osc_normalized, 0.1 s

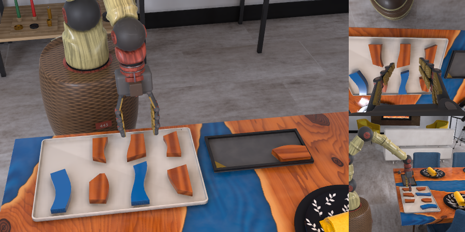R 566 28 874, 11 1 -99, 17 98 3, 76. Base. Camera 1505 -245 1678, -73 30 -62, 37 93 1

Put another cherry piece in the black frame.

[-0.005, -0.017, -0.031, 0.002, 0.047, -0.023, -0.15, 0.000, 0.000, 0.000]
